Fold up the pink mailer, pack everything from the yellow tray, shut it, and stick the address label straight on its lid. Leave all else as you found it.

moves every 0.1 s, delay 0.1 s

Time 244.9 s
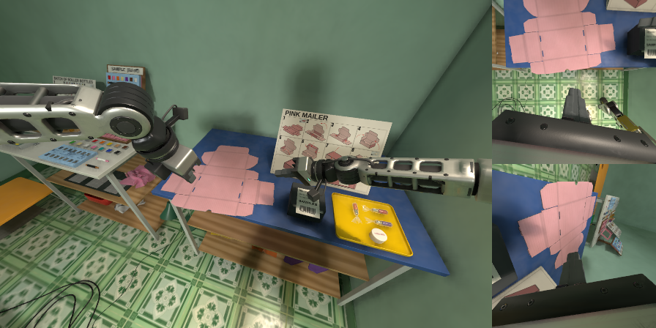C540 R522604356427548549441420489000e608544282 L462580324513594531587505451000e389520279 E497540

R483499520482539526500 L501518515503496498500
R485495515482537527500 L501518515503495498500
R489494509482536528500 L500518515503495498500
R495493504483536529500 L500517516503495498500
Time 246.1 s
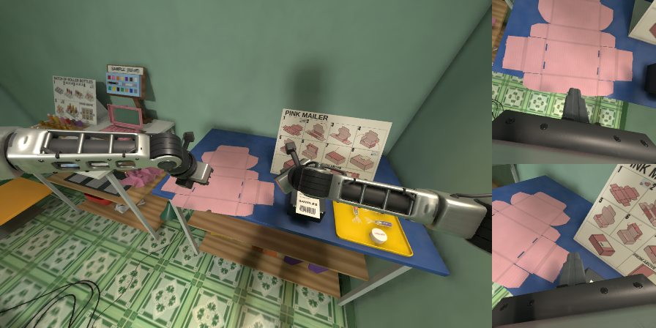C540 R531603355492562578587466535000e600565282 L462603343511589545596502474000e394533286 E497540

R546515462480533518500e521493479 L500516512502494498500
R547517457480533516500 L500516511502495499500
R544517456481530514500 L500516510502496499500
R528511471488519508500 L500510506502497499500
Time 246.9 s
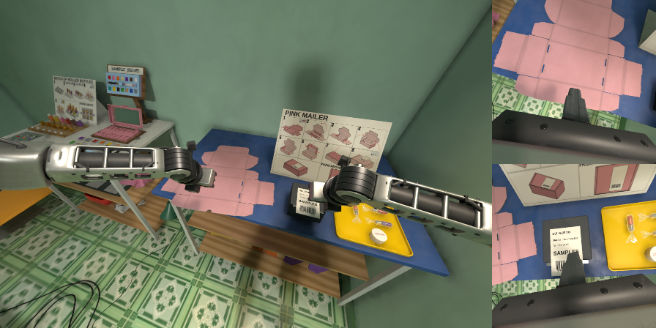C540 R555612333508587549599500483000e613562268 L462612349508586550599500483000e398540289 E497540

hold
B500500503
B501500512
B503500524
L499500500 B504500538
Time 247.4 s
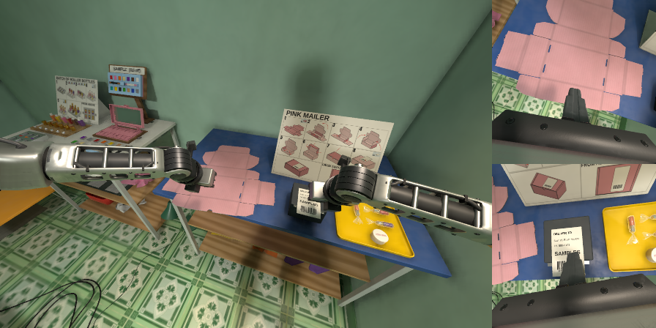C540 R555612333508587549599500483000e613562268 L462612349508586550599500483000e398540289 E497540

R499500501 B505500549
L498500499 B506500559
R499500500 B507501567
B508501573
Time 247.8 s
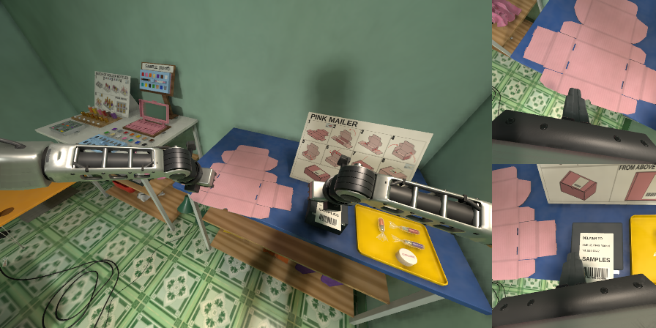C540 R555612333508587549599500483000e611562272 L461612349508586550599500483000e395540286 E497540

R499500500 B509501576
B508500577
B508500575
B507500572
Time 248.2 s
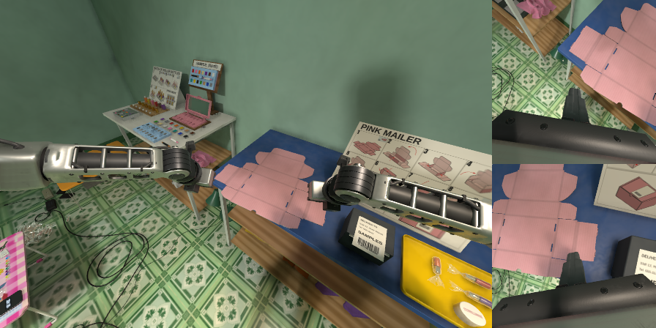C540 R555612333508587549599500483000e612562268 L461612348509586550599500483000e397540288 E497540

B507501566
B506501558
B505500548
B504500537
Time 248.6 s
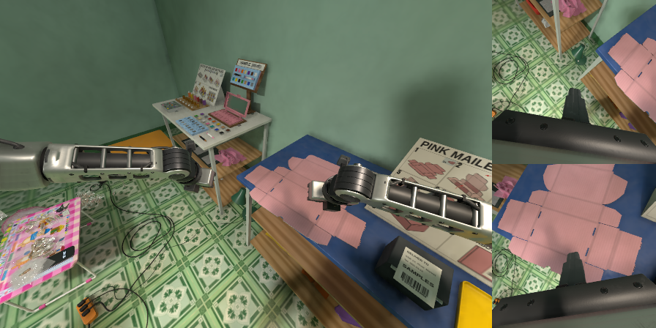C540 R555612333508587549599500483000e612562271 L461612348509586550599500483000e396540287 E497540

R501500499 L501500500 B503500525
L501500501 B502500512
R501500499 L502500501 B506500502
B518500499
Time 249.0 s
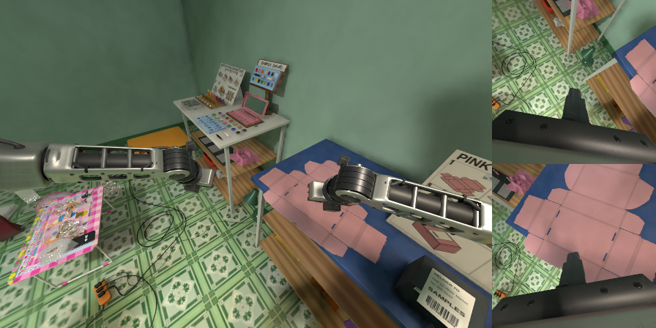C540 R555612333508587549599500483000e613562268 L462612349509586550599500483000e398540288 E497540

R501501501 B533500499
L499502502 B546500500
B555500500
B559500501
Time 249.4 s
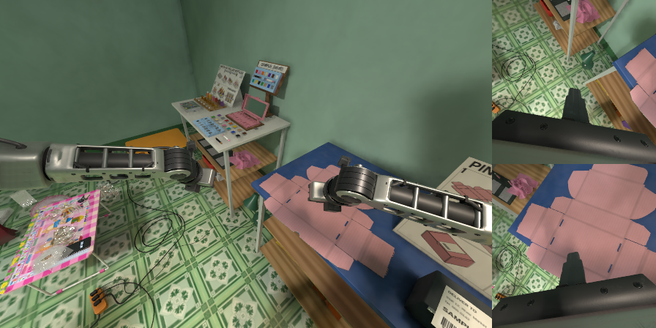C540 R555612333508586550599500483000e613562268 L462612349509586550599500483000e398540289 E497540

B559500500
B555500500
B547500500
B535500500
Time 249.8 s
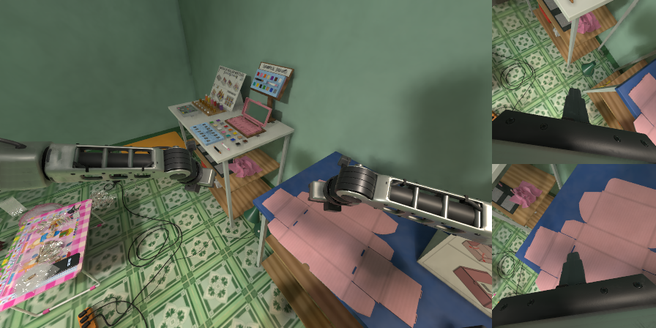C540 R556612333508587549599500483000e613562268 L462612349508587549599500483000e398540288 E497540

B520500500
B507500498
B500500491
B500500478
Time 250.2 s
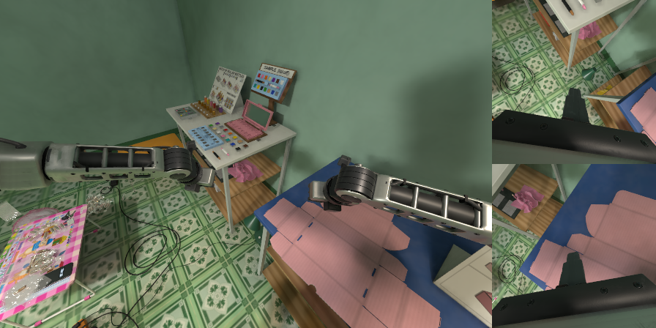C540 R556612333508587549599500483000e613562268 L462612349508587549599500483000e398540288 E497540

B503500465
L501501501 B506500453
R501500500 B508500442
L502500500 B508499434
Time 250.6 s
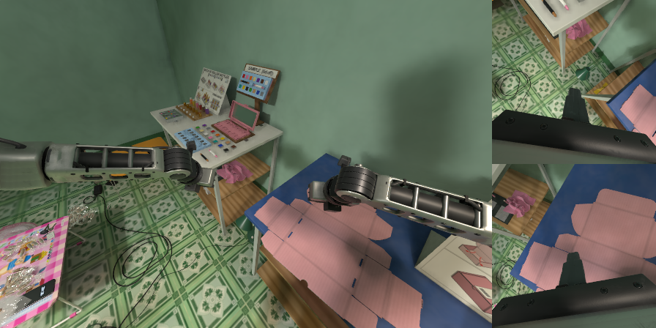C540 R556612333508586550599500483000e613562268 L462612349509586550599500483000e398540288 E497540

R501500500 B508499428
B509499425
R501500499 L500500500500501500500 B509500423
B508500424
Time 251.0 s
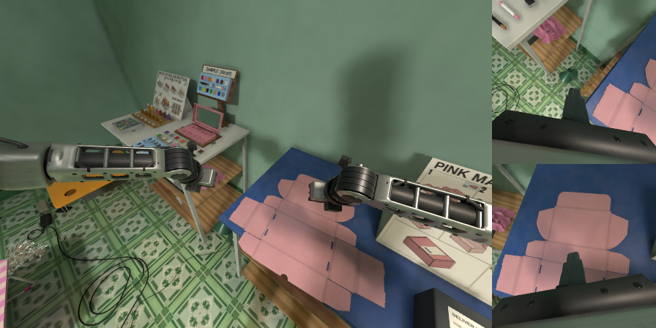C540 R556612333508586550599500483000e613562268 L462612349508586550599500483000e398540289 E497540

R500500500 B508500428
B507499434
B506499442
B505500451
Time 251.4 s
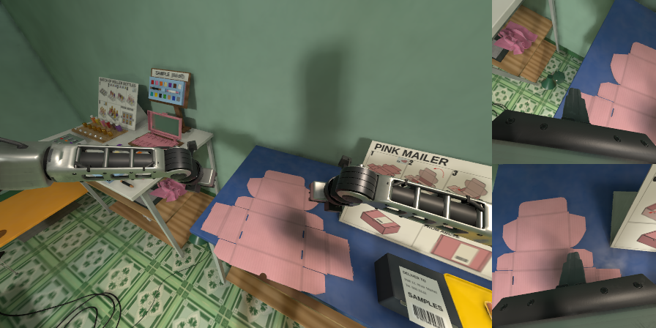C540 R556612333508587549599500483000e613562268 L462612349509587549598500483000e398540289 E497540

B504500463
R499500500 L498500500 B503500475
R499500500 L498500500500499500500 B502500488
R499500501
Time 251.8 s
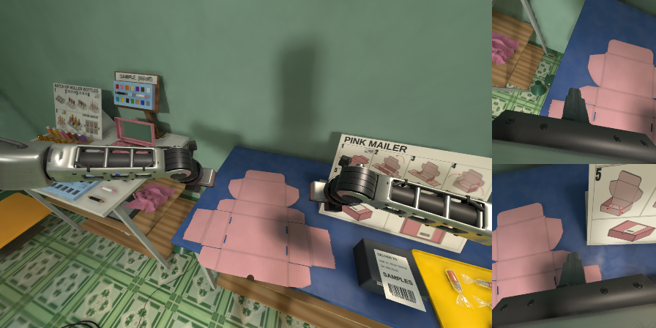C540 R556612333508586550599500483000e613562268 L462612349509587549598500483000e398540289 E497540

hold
hold
hold
E499501
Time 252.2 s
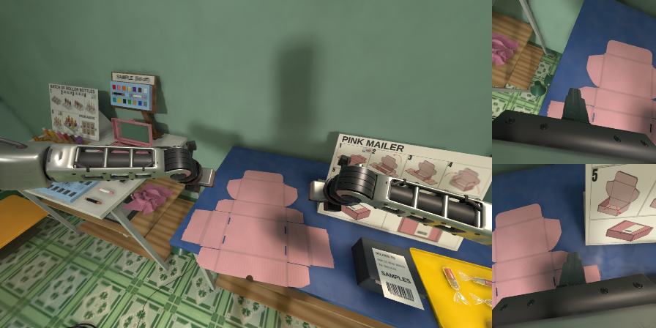C540 R556612333508587549599500483000e613562268 L462612349508587549599500483000e398540289 E497540

E487512
E463533
E441553
E435558
E451543
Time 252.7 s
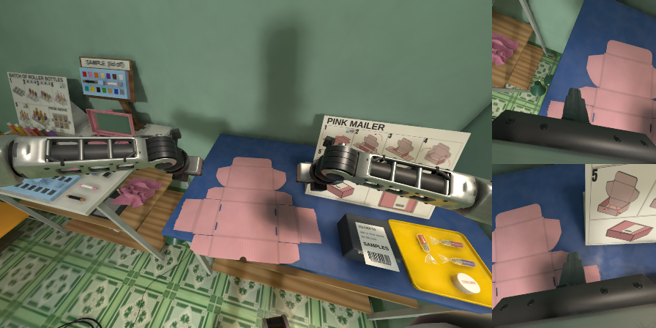C548 R538609342500587550600500499000e605559287 L443609343501587550600500499000e390537273 E488548

hold
hold
hold
hold
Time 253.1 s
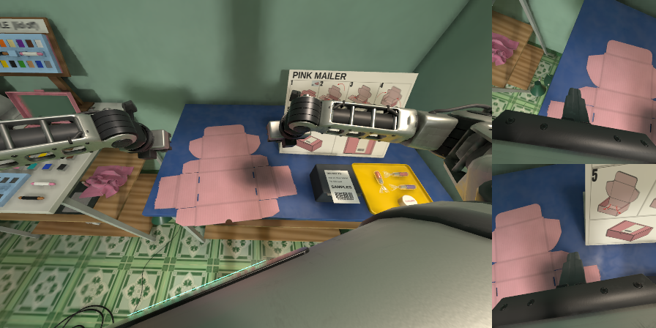C555 R524607347494587550599500512000e597557302 L429607336494587550599500512000e385535260 E481555

hold
hold
R501527500 L501527500
R501550500 L501549500
R500541499 L501540500
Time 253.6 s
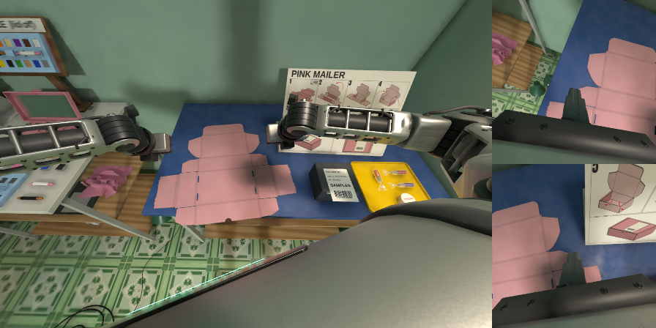C555 R524614348494587550599500512000e596558302 L429614336494587550599500512000e385537261 E481555

R500514499 L500514500
hold
hold
R500510501 L500511501
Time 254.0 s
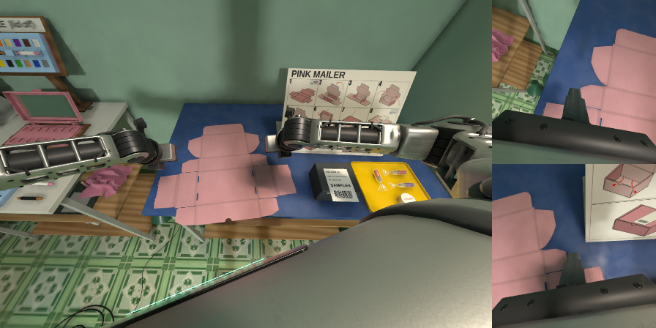C555 R523621347494587550599500512000e595562300 L429621336494587550599500512000e387543261 E481555

R499520502 L499521502e506508505
R499525501 L499527502
R499524501 L500525502
R497522500 L503522501
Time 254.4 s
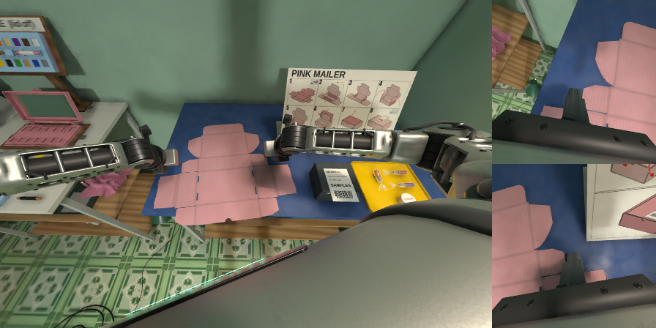C555 R523628348494587550599500512000e594564299 L429629337494587550599500512000e389546263 E481555

R495519500 L505518501
R492511499 L508511501
R490503498e491503505 L509504501
R492501499 L508502501
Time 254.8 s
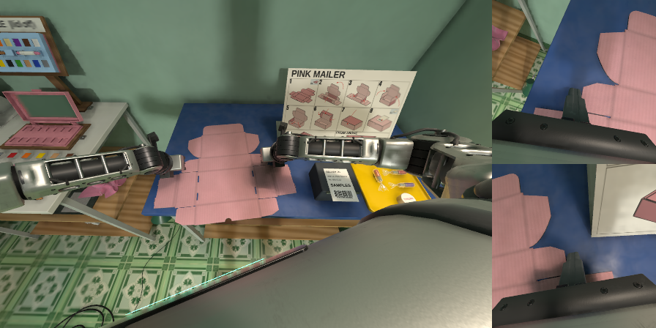C555 R520635348494586550599500512000e590569300 L431635338493586550599501513000e392551265 E481555

R496500500 L506501501
R499497501 L504498500
R499493501 L503494500
R498487500500500500500 L503488501
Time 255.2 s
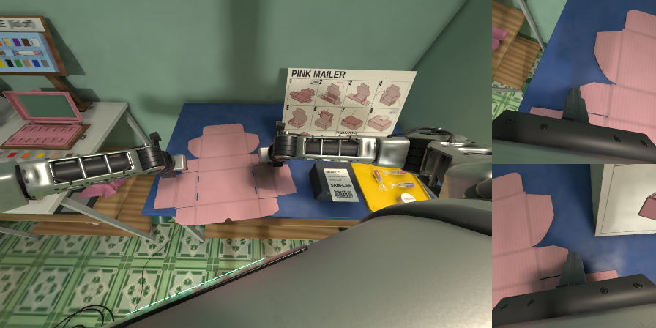C555 R519634348494587550599500512000e590568300 L432635337493587550599501513000e393551265 E481555

R496484499 L504483501
R492481499 L508481501
R488480499 L512480501e501488505
R483482499500500503500 L517482502500501497500
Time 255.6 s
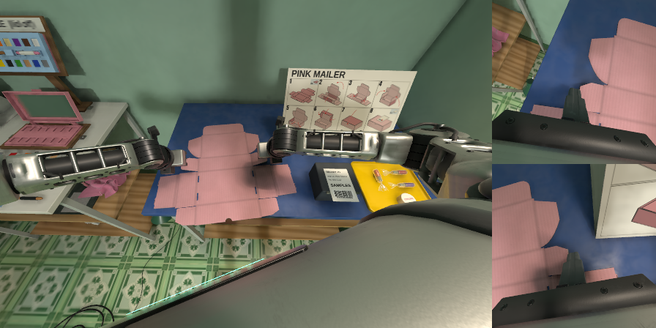C555 R517626347495587550599499512000e589567302 L435627338493586550599501513000e392547266 E481555

R478486498499500505500 L522486503500501495500
R472491497499499508500 L529491503501500492500
R467497496498499511500 L534497504501500489500
R469502497498500513500 L531502504501500487500
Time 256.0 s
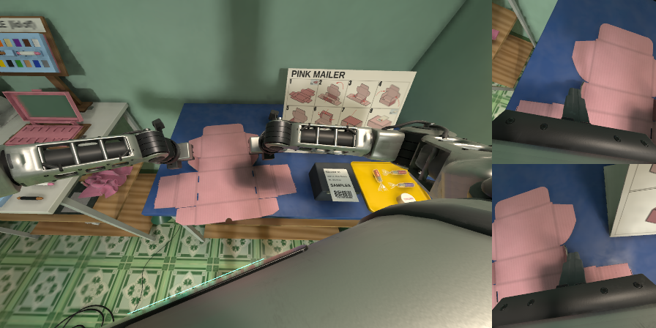C555 R508622346487586549599508512000e586568304 L444623339500586550599492513000e393546267 E481555

R471505497499500514500 L529505503502501486500
R474512497499500514500 L526512503502501485500e504515498
R477517497499500513500 L523516503502500486500e506516499
R482519497499500510500 L518519502501500491500
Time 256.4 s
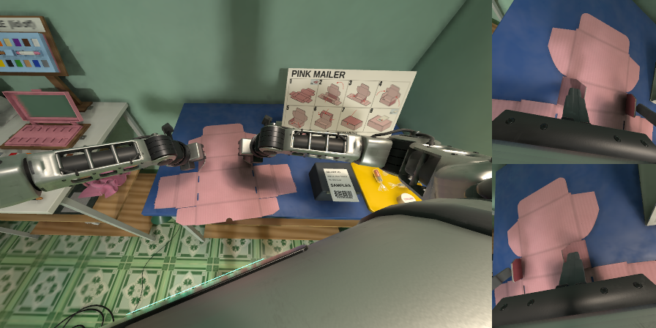C555 R496625345471583547595527511000e583573302 L456626340518583552595472512000e395552267 E481555

R488519498e494507497 L513519501501500495500
R494514499500500502500 L506514501
R497509500 L500509500
R494505500 L493505501
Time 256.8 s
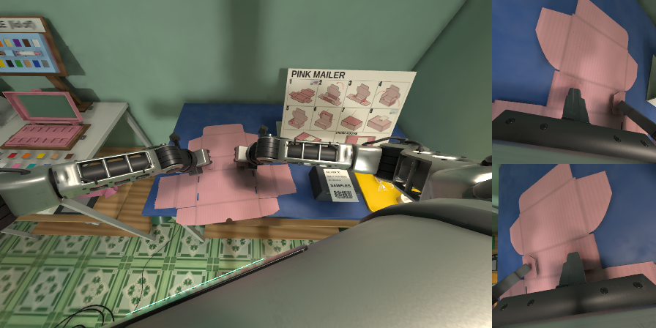C555 R492632344465581547593534511000e580576301 L460633341524581554593465511000e399558267 E481555

R488503501 L487504501
R483503501 L482503501499500501500
R482503500 L481503501499501501500
R483503500 L482503501
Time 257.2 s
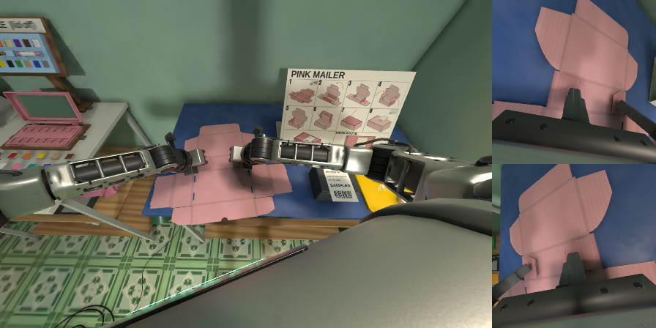C555 R487633345465581547593534511000e576578301 L455633341524581554593465511000e397557266 E481555

R487501500499500499500 L480502501
R507492502500500495500 L471493499499500505500
R530483504501501491500 L460484497498500510500e483477493
R543483508501500487500 L456482498498500514500e486474496
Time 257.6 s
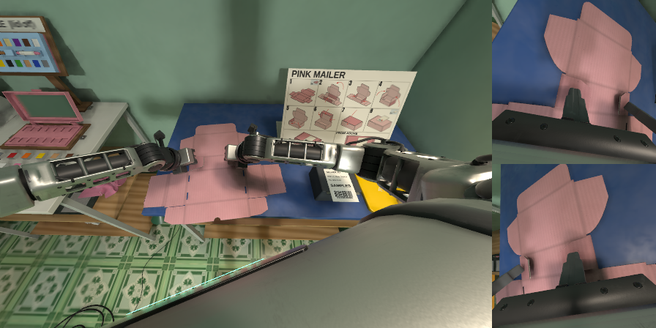C555 R489629346471583547595528511000e575577303 L443630341519583552595472510000e391551263 E481555

R543490513501500484500 L456489503498500516500e493479500
R531498526501500486500 L464498519499500514500e506489510
R517503540501500491500 L474504535499499509500e519497521
R510505547501500494500 L481506543499499506500
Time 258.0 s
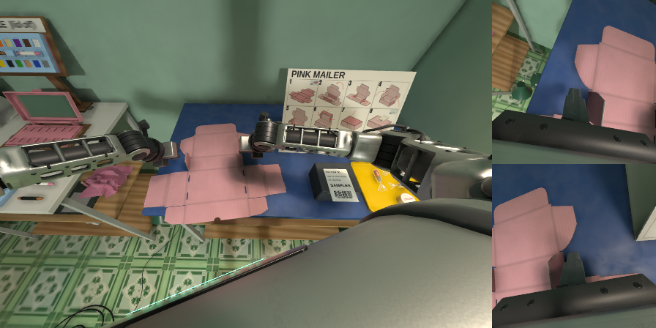C555 R501627354485586549599511511000e579572305 L429628346504586551599489511000e390546264 E481555

R508505547501500494500 L481506544499500506500
R508505544501500494500e482493513 L482505542500500506500
R508505542501500495500 L484505540500500505500
R506503528 L490503527500500504500
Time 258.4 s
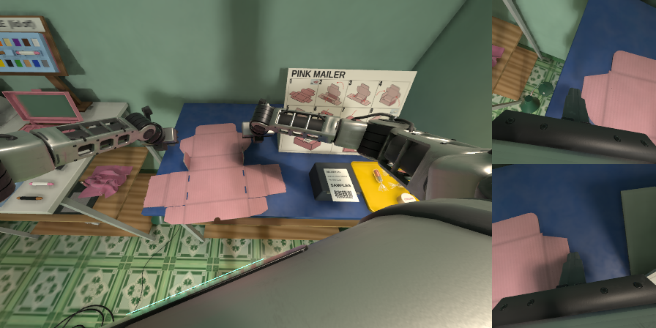C555 R505629373493587549599502511000e572569310 L421630364496587550599498511000e403548274 E481555

R502501511500500499500 L496502510
hold
hold
hold
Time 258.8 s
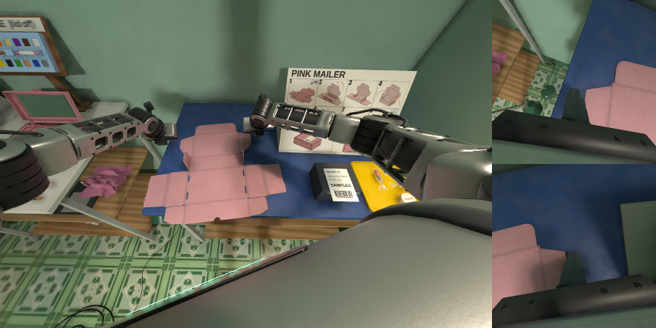C555 R506630379494587550599500511000e568568312 L419630369494587550599500511000e410552278 E481555

hold
R502501501 L502500499
R503503501 L505502499500499500500
R500511501500499500500 L506510500
R496517500 L507517501
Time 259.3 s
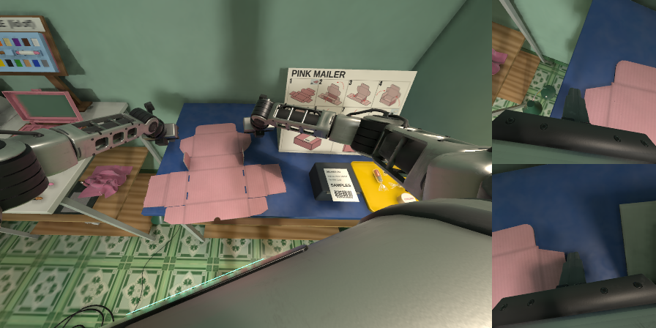C555 R506630379494587550599500511000e569568312 L420631369494586550599500512000e410552278 E481555

R491513499 L508514501
R490505499 L510505501
R493502499 L507502501
L506502501
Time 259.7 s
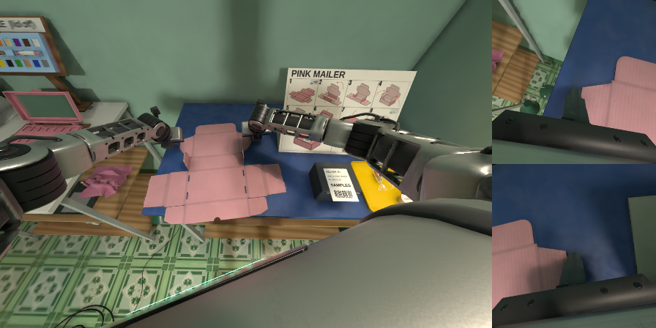C555 R504635379494587550599500512000e565570312 L422635369493586550599501512000e414555279 E481555

R497499500 L504499501
R497495500 L503495500
R497489500 L502490501
R496485499 L504486501
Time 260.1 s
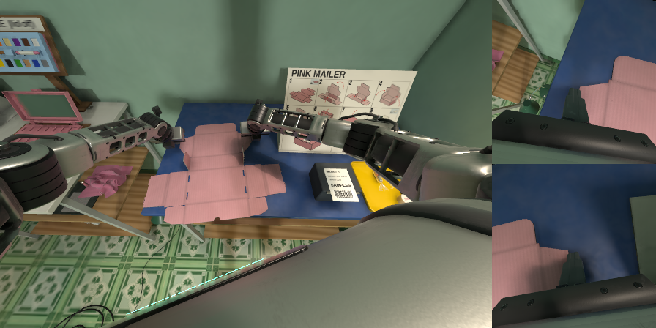C555 R503634378495587549599499512000e565570312 L423634369493587550599501512000e414554278 E481555

R492483499 L508483501e496486503
R487482499 L512482502
R480482498500499503500 L519483502500501496500
R475485497500499506500 L524487502501501494500
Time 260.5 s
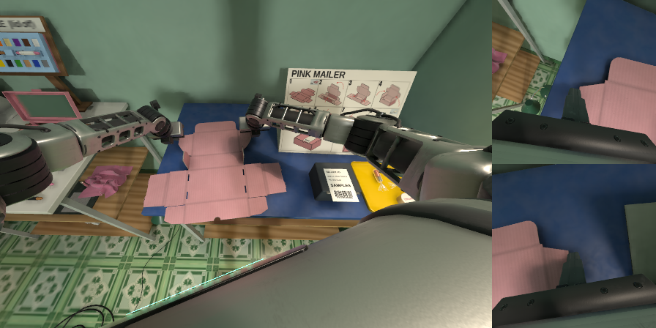C555 R502628378496587550599498511000e565569313 L425628369492587550599502513000e412549279 E481555

R472491496499500509500 L527492503501501491500
R469498496498499512500 L531498504501501488500
R470505497498499514500e493505499 L532505504501501486500
R474505498498500515500 L527506503502500486500
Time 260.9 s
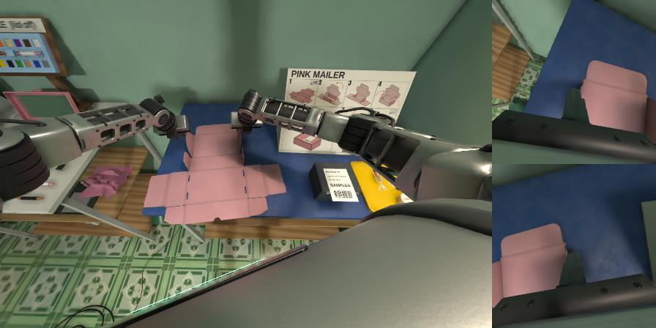C555 R492624377486586549599509512000e561569314 L435624371502586551599490512000e412549280 E481555

R476510497498500515500 L524511502502500485500
R477514497499500514500 L522515503501500486500
R480516497499500509500 L520516503501500491500
R484515498499500505500 L517515502501500496500
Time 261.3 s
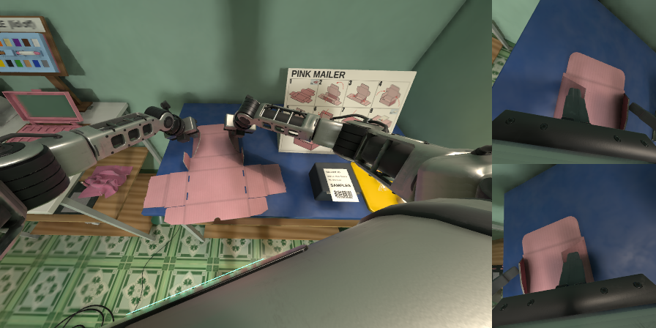C555 R482628376468583547595530511000e559573312 L445628372520583553595470512000e415556279 E481555

R490512499 L510512501
R500507500500499499500 L500507500
R517494501501499495500 L483494498499500504500
R537483502501500490500 L464483494498500510500e474478498
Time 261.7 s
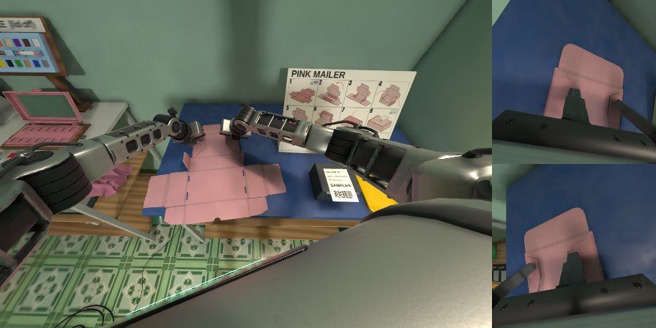C555 R477632375465582546593534511000e556575311 L449633372523581553593466511000e420560279 E481555

R547482499500500485500 L453481487496500515500e469471497
R546488491497500482500 L455487479493501517500e473474495
R538492480492499484500 L466493472489501514500e479478495
R529494471489499487500 L478495465486501510500
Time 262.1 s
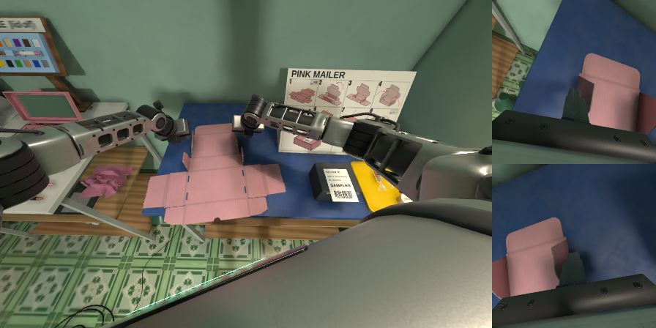C555 R496626373484588544599512511000e568569312 L431626365505588547599488512000e407548277 E481555

R524496462488499489500e516492499 L487496457486501507500
R522497454489499492500e519494496 L490497451488501505500
R518499451492500495500e522497492 L493499448492500503500
R515501450495500498500 L497501448495500501500
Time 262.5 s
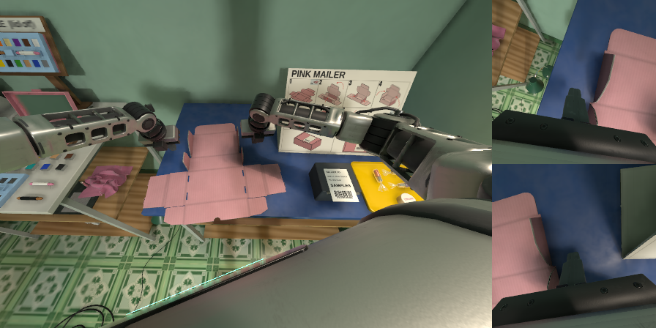C555 R505624359495595531599501512000e574567311 L426625349497595532599499512000e399542273 E481555

R514502450496500499500 L498502448496500500500
R514502450496500499500 L498502448496500499500
R514502450497500499500 L499501449496500499500e478492476
R514502450497501499500 L499502448496500499500
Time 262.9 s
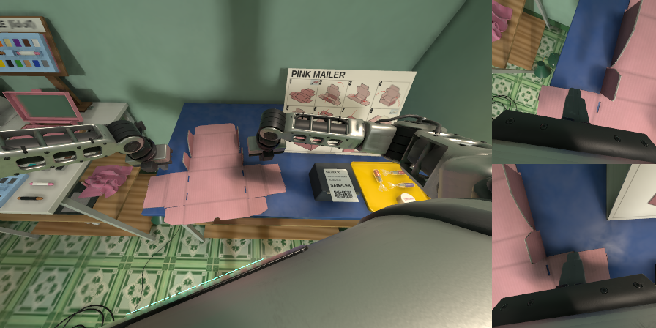C555 R512625338497597525599500512000e583567306 L425625327497597526599500512000e387539263 E481555

R513503450496501500500e516499488 L499503449497500500500
R512505451497500500500 L499506449497500500500
R510512452 L502513451
R507518457499500499500 L504518457
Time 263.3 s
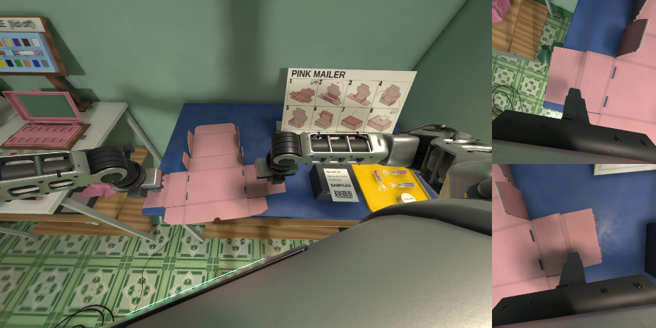C555 R517626316497598522599500512000e591567300 L424626306497598522599500512000e379537252 E481555

R504513474 L503512474
R501505491499500500500 L501504491
hold
hold
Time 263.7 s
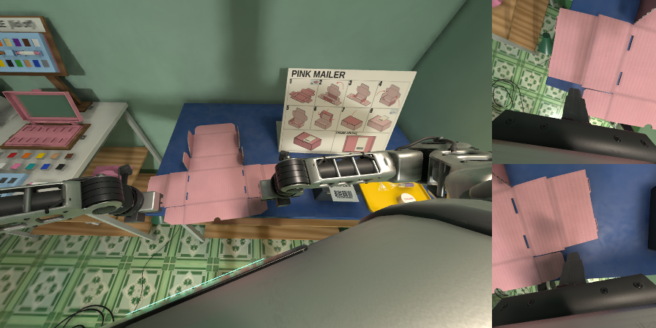C555 R519631304497598521599500512000e593571296 L426631293497598521599500512000e377540246 E481555

R497509500 L501510499
R494516500500499500500 L504518498500499500500
R491513499 L508514498
R490504499 L509504501
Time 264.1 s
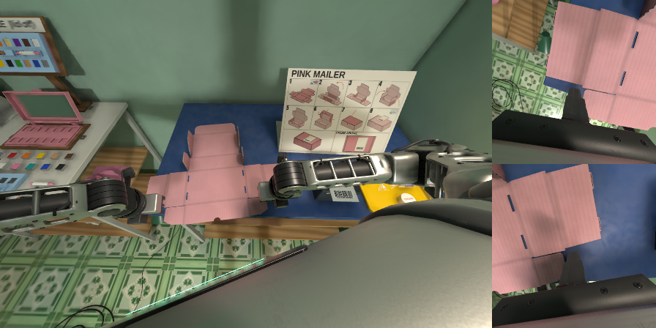C555 R518635304497598520599500512000e591572296 L426635293497598521599500512000e378543247 E481555

R493501499 L509502501
R496501500 L506501501
R499497500 L505498501e500495503
R499493500 L502494501e500494502
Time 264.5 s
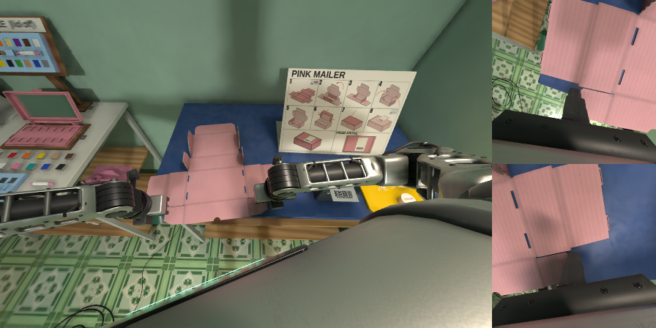C555 R516635304498598520599500513000e589574296 L429636293497598521599501513000e379544249 E481555

R497488500 L503488501
R495484500 L504484500
R492481500 L508481501
R488480499 L512480502
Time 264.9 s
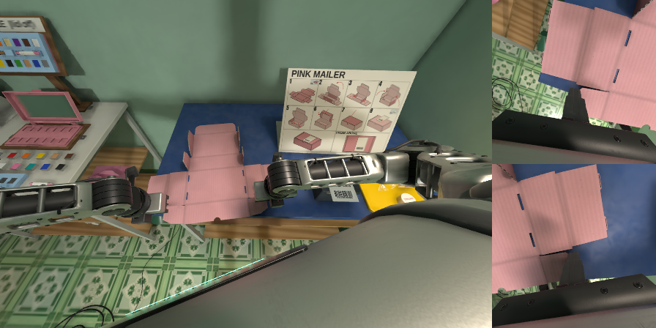C555 R515631304498598520599499513000e588574297 L429632293496598521599501513000e378541249 E481555

R483483498500500503500 L517482502500500497500
R477486497500500505500e486503508 L522486503500500494500
R471491497499500508500 L529491503501501491500
R467498496498500511500 L534498504501501488500
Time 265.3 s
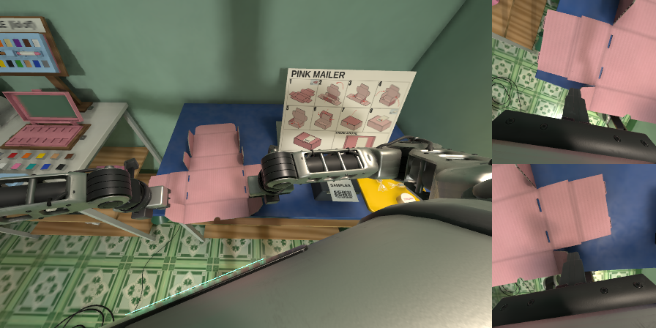C555 R509624304496598521599502512000e583574301 L435624294499598521599498513000e379539251 E481555

R469502497498500513500 L531502504502500487500e503507504
R471505496498500515500 L529505503502500486500
R474511497499500515500 L526511503502500486500
R476516497499500514500 L523516503502500486500
